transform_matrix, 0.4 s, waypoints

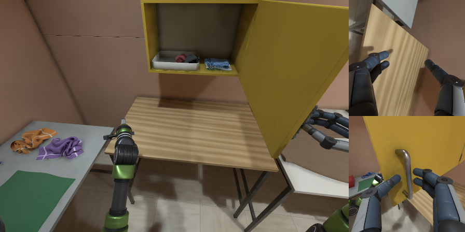R 433 -283 1231, 60 80 0, 80 -60 0, 25, tips 0 -22 145, 12 21 146, -12 21 146. L 631 338 921, 67 41 -62, 62 16 77, 76, tips 0 47 146, 12 -45 147, -12 -45 147. Base. Head 7 39. Camera 118 10 1475, 77 10 -63, 13 -99 0
right matrix: 0.003 0.801 0.599 0.433 0.002 -0.599 0.801 -0.283 1.000 -0.001 -0.003 1.231; gripper: 0.025; thumb: 0.000 -0.022 0.145; index: 0.012 0.021 0.146; middle: -0.012 0.021 0.146
left matrix: -0.412 0.616 0.672 0.631 0.899 0.157 0.408 0.338 0.146 0.772 -0.618 0.921; gripper: 0.076; thumb: 0.000 0.047 0.146; index: 0.012 -0.045 0.147; middle: -0.012 -0.045 0.147
base: 0.000 0.000 0.000
head: 0.128 0.680

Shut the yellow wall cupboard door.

right matrix: 0.002 0.800 0.600 0.443 0.002 -0.600 0.800 -0.270 1.000 -0.001 -0.003 1.231; gripper: 0.008; thumb: 0.000 -0.013 0.143; index: 0.012 0.015 0.145; middle: -0.012 0.015 0.145
left matrix: -0.412 0.616 0.671 0.631 0.900 0.157 0.407 0.338 0.146 0.772 -0.619 0.921; index: 0.012 -0.046 0.147; middle: -0.012 -0.046 0.147
